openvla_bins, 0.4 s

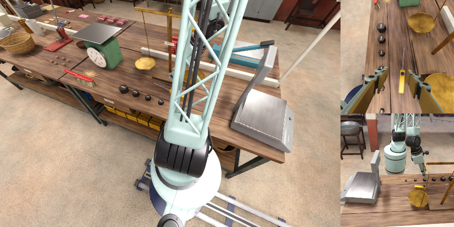R 32 -243 821, -39 37 84, 57 -62 54, 60. Base. Camera 748, 0 -57 -82

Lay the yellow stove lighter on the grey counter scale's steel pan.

163 153 157 153 103 140 86 128 128 128
